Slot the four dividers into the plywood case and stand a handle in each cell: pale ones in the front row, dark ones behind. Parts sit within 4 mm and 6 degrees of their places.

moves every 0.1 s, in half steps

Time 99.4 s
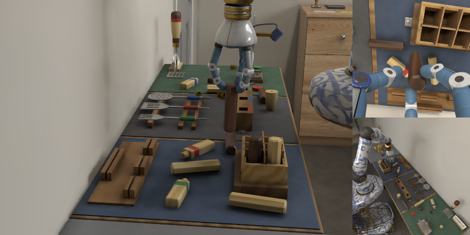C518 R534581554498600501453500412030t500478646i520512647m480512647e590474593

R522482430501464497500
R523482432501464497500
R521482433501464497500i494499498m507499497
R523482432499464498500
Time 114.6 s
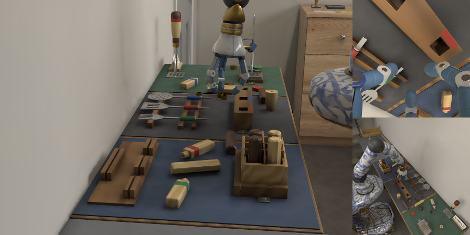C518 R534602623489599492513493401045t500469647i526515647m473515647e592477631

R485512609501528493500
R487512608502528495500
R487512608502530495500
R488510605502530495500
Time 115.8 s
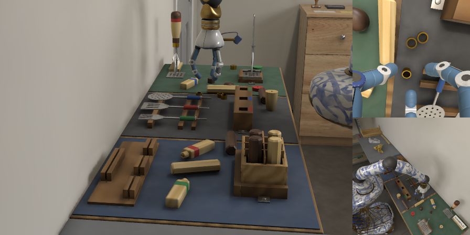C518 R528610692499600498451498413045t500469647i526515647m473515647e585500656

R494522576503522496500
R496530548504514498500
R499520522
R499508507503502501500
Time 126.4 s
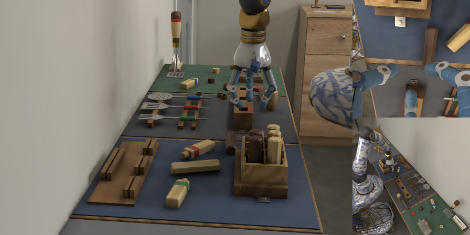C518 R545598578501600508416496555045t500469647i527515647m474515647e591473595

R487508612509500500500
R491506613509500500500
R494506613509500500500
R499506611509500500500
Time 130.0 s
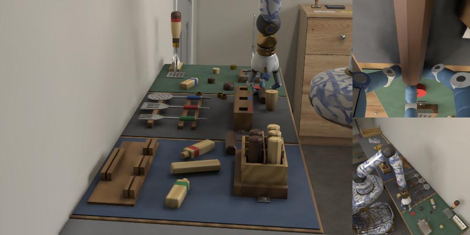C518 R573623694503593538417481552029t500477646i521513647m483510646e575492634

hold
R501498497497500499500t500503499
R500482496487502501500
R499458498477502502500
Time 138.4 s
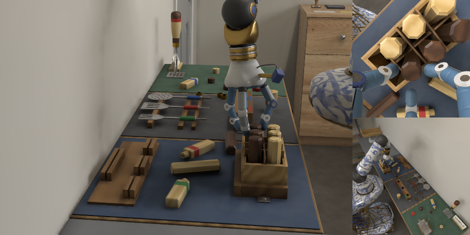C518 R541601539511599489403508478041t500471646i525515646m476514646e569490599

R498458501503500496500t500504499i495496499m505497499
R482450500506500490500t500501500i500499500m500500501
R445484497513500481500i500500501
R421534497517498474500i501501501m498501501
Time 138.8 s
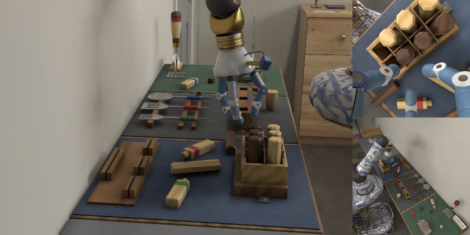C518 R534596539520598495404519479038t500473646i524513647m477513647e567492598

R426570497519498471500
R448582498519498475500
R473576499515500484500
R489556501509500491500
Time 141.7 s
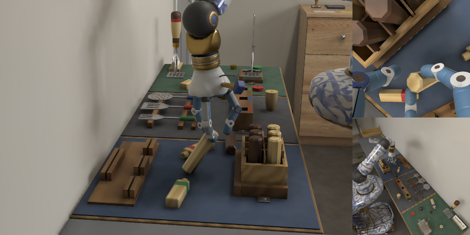C518 R521602538510599502402511481033t500475646i521512646m479512646e562501590

R490442498494500529500
R491456500496500524500
R496476500497500512500
hold
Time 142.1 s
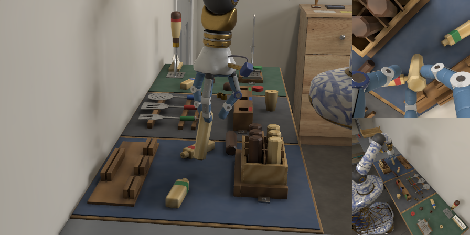C518 R519593538493600499402493481033t500475646i521512646m479512646e570490591

R500500500500500500500
hold
hold
hold
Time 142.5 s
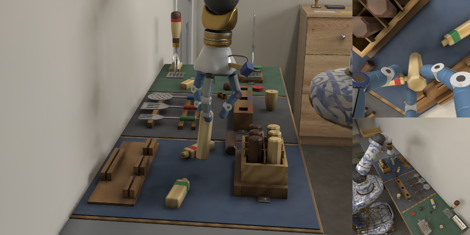C518 R519593538493600499402493481033t500475646i521512646m479512646e570490591

hold
R500482500502488499500t500501499i497499499m503499499e499498512
R503462501502474499500t500502499i496498499
R505452502502466499500m504498499
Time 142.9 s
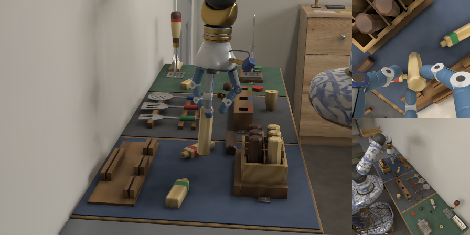C518 R519589538494600499404493472032t500476646i521511646m479511646e570490593

R510450502504462498500
R515450504503460496500
R521452508503460496500
R531456510503460496500
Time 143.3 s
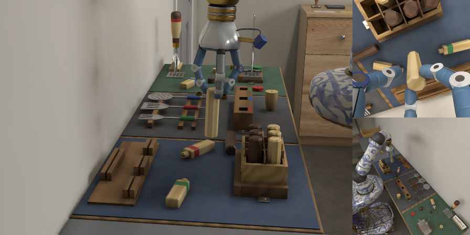C518 R523579539495600499416496446030t500477646i521510646m479510646e574486597

R537462509504460498500
R541470512503462496500
R546476514503462496500
R549484515503460496500
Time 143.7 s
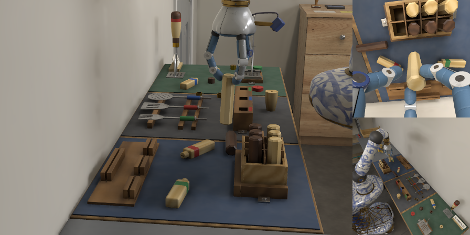C518 R531573541497600500435498424030t500477646i521510646m479510646e579480601

R551488514503460496500
R551494514503462496500e520486524
R551498514500462496500
R551502514500462496500
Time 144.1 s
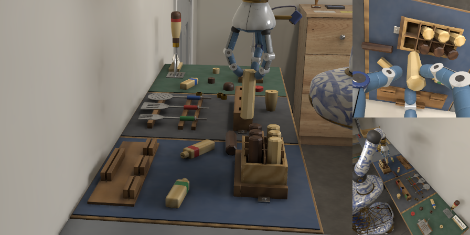C518 R542571544498600501459500409030t500477646i521510646m479510646e584477605

R551504514502460495500
R546512514503460496500
R539522513501464497500
R528532509501472497500
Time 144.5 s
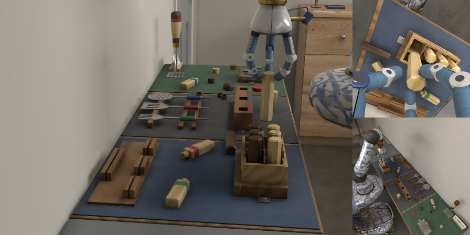C518 R552574547500600502487502401030t500477645i521510646m479510646e588475608

R517534503500482496500
R507524501501490497500
R501508502500496500500
hold
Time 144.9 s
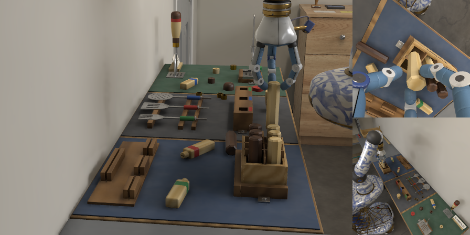C518 R554579547501600503496503400030t500477645i521510646m479510646e585476609

hold
hold
hold
R497506495497500499500
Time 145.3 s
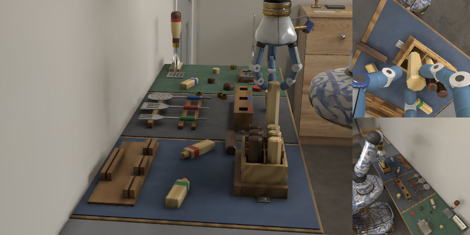C518 R554579547501600502496503400030t500477645i521510646m479510646e585476609

R498514492493502499500
R497528495
R499538498498500501500
R500552500
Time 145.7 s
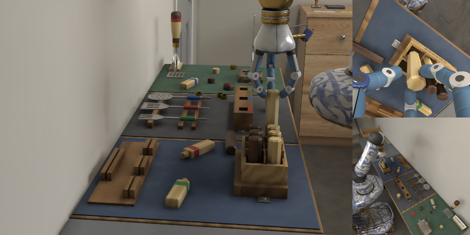C518 R554584546501600500496500400030t500477645i521510646m479510646e582478608

R500560500
R500558500
R502548499e472522491
R503528501
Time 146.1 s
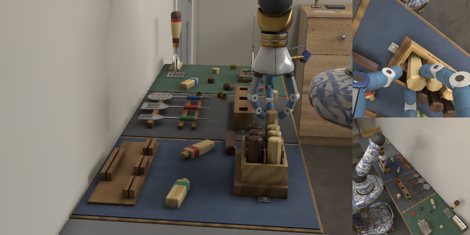C518 R554596546501600500496500400030t500477645i521510646m479510646e576483605

R501510502
hold
hold
hold
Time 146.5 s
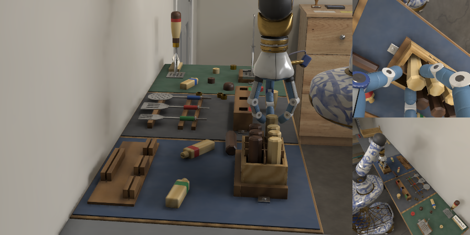C518 R554598546501600499496499400030t500477645i521510646m479510646e575484605

hold
R500508500
R500514500
R500514500
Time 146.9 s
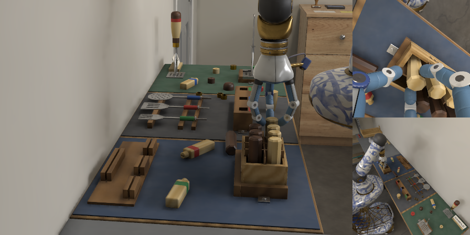C518 R554600546501600499496499400030t500477645i521510646m479510646e574485605

R501510502m503500499
Rt500499500i498501499m501501499
R502500504t500496501i502503500m498503500
R500500504t500494501i504504500m496504501
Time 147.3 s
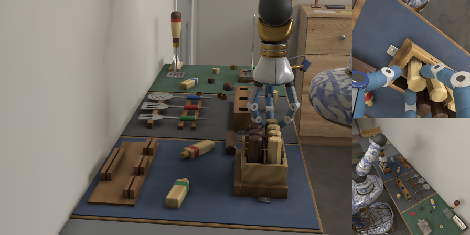C518 R554601546501600499496499400034t500475646i522512646m478512646e574485604

R500500504i504503500m496503501
R500498504
hold
R501498502
hold
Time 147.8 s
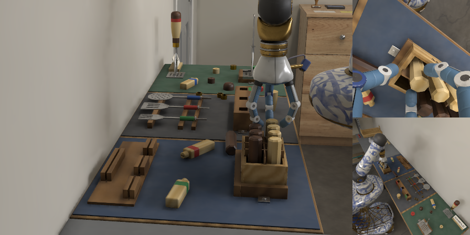C518 R554600547501600499496499400042t500471647i525514646m475514647e574485605

hold
R499466503t500499500i501501500m499501500
R496442511
R485464543500502500500t500499500
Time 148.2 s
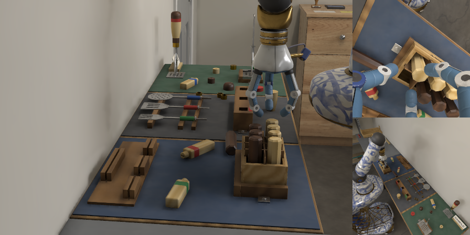C518 R553593549501600499496499400044t500470647i526515646m474515647e578481607

R469506574
R458532590500502500500
R459542592501504502500
R463544590e489522547
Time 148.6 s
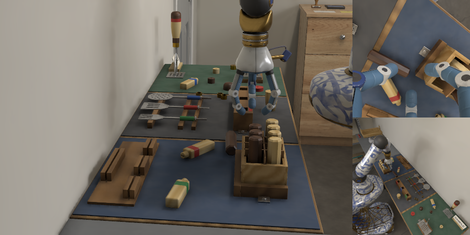C518 R545600568501600499494499400045t500470647i526515646m474515647e578482617

R463544590
R462544589500502500500
R465544581501504502500
R473544561
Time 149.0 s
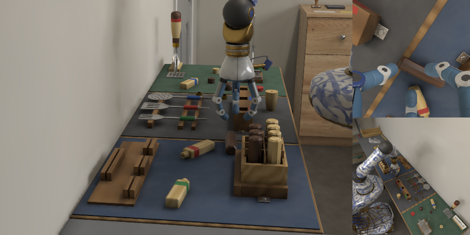C518 R538610586501600499492499400045t500470647i526515646m474515647e576488627

R484542541
R493526519
hold
hold
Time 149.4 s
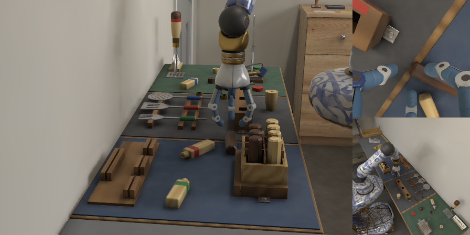C518 R536614589500600500492500400045t500470647i526515646m474515647e573491629

hold
hold
hold
R499514498
R499530498
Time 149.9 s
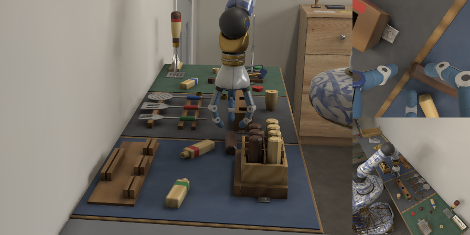C518 R536616589500600500492500400045t500470647i526515646m474515647e573492629

R499536498
R500536500t500503500i498499500m503498500
R500530500t500505500i496498500m505497500
R500520500t500505500
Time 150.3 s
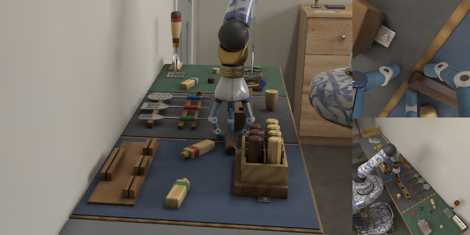C518 R536623589500600500492500400038t500473647i524514646m477513647e568496627

R500510500t500505500i496498500m504498500
Rt500501500i500499500m501499500
Rt500502499i497498499m504497498
hold
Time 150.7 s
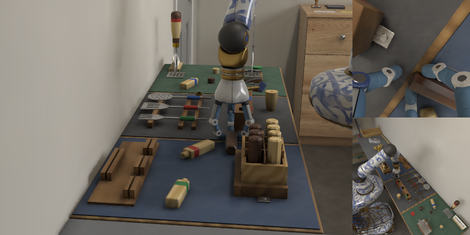C518 R536624589500600500492500400032t500477646i522512646m480511646e568497627

Rt500503500i496498499m505498499
Rt500502500m504499499
hold
R500494500t500499500i498500500m500501500
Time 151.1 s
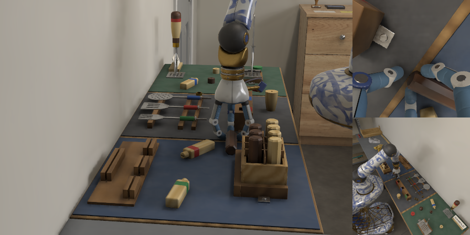C518 R536624589500600500492500400030t500479646i522511646m480510646e568497627

R499472498496500500500i497500501e517490523
R500446496489500501500i497500500
R500426496481500502500t500499501i496499500
R500416491476500500500m502501500
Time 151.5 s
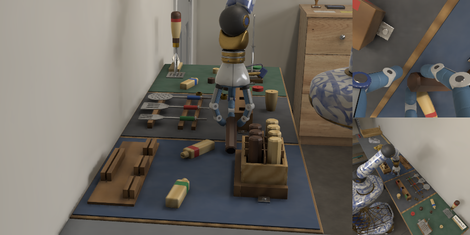C518 R536612588499600491492490401031t500477647i521512647m479511647e574492633

R499414487471500500500
R497420484470500501500i496499499
R498434486472500502500m503500500
R499450487477500502500i497500498
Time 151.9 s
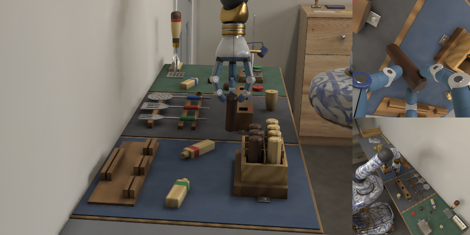C518 R536596584498596472492472404032t500477647i520511647m478512648e586489645

R498472492i497500498m504499499
hold
R499498498497500499500m505499499
Rm505499498
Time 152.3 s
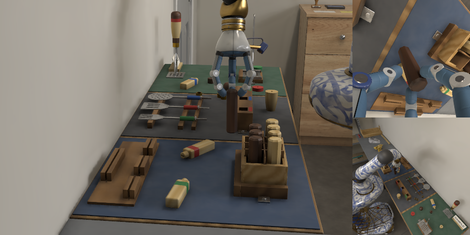C518 R536594583497595468492468406031t500477647i520511647m479512648e588490648

Ri496500499m505499498
Rm505499498
Rm505499498
hold
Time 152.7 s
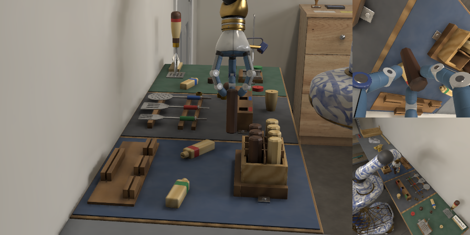C518 R536594583497595468492468406031t500477647i521512647m480512647e588490649

R502494486500492500500m505499498
R506484466503480501500
R509474449503472501500m505499498e479502483
R511468439503466501500i495499498e473506480
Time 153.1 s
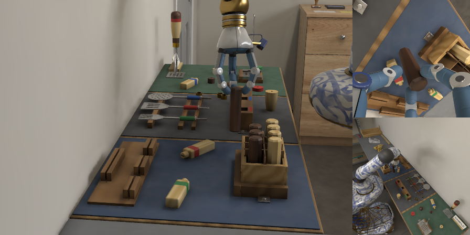C518 R537590576502595469507469405031t500477647i521512647m480511646e586490646

R512468437502464499500i494499498m506499498
R511468435502464499500
R511466435500464500500
R511466435500464500500
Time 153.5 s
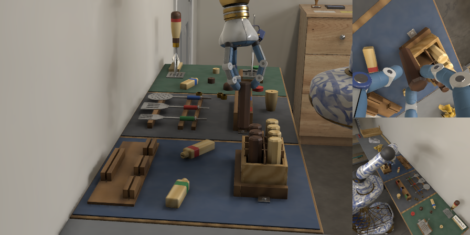C518 R540583562510595472531470410031t500477647i521511647m480511646e579492640

R510468438500466500500
R510470438499466498500
R508484447497472499500i493499499
R506504462497482499500
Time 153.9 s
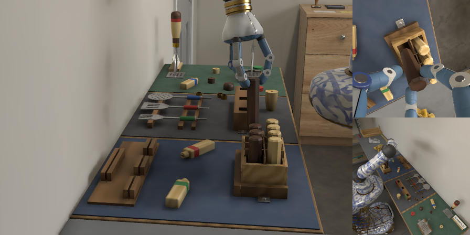C518 R542579550516595475550470419031t500477647i521511647m480511646e572494633

R503510479498490501500i493499498
R503504492500496500500
Rm507500499
hold
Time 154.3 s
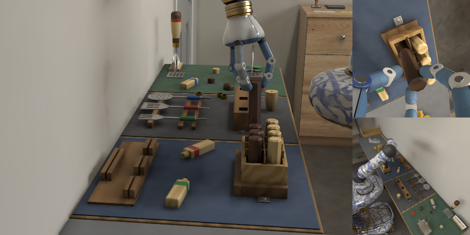C518 R542580548517595475553470421031t500477647i520511647m479512647e570495631

hold
hold
R502508499504502503500i493500497m508499497
R503516496506504504500
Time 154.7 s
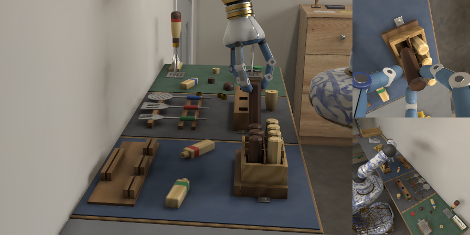C518 R542581548516596476552471420031t500477647i520511647m480512647e570495630

R503526496505504502500
R500538500
R500552500e481524498
R502562499i492500498e477530498
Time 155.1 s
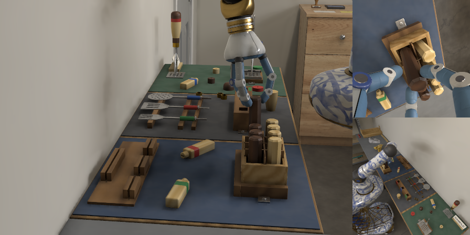C518 R542590548516596478551473419031t500477647i520511646m480512647e568497628

R500558500
R501548502
R501528502m508499497
hold
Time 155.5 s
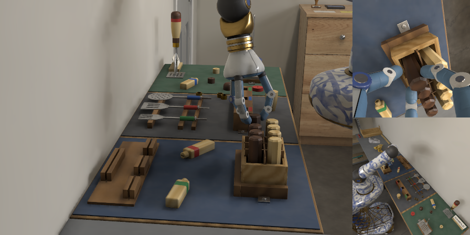C518 R542599548516596478551473419031t500477647i521512647m480512647e564502627

hold
Ri491499497
Ri491498497
hold
R500504500
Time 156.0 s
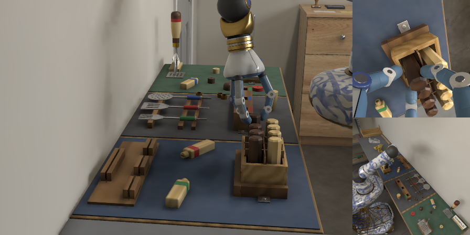C518 R543599548515596478551473419031t500477647i520512647m480512647e564502627

R500512500i491498497m508499497
R500516500
R500512500
R500508500t500495500i496501498m503502497
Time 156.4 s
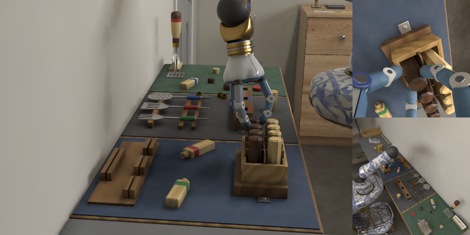C518 R542601548515596478551473419030t500477647i520512647m480512647e563503627

R498502501t500494500i497502498m501503497
R497500504i498503498m500503498
R497500504i499502498
R497498504i500502499m500501500
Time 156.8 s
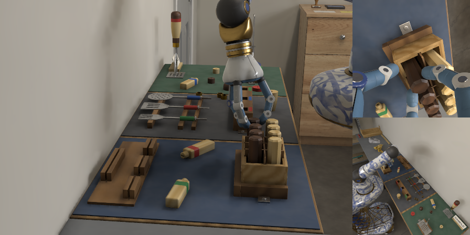C518 R542602548515596478551473419038t500471647i520514645m478515645e563503627

R497498504i501501500
Ri501500500m499500500
R500498500i502500500
R500498500i503500501m498500501
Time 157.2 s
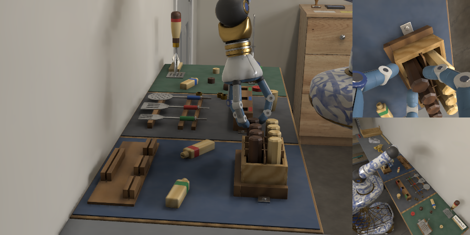C518 R542601549515596478551473419039t500471647i522515645m477515645e563503627

Ri503500501
Rm498500501
R503488501
R507462506503500501500i501500501
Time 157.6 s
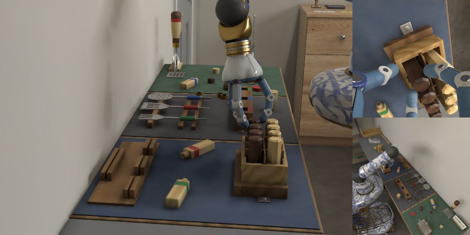C518 R542601549515596478551473419042t500471647i524515646m475515646e564503627

R518438514504500503500
R532426527507500506500
R543424535512500507500e563434517
R547428535512500507500
